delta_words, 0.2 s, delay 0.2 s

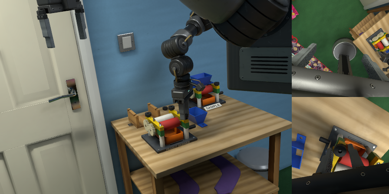R 104 490 1083, -1 100 0, -47 0 -88, 36. L -228 92 791, 0 100 0, 53 0 85, 110. Base. Camera 611, -4 34 94, 99 12 0

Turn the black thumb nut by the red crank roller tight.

R right 0 ccw 38 open 5 L right 0 B500500500
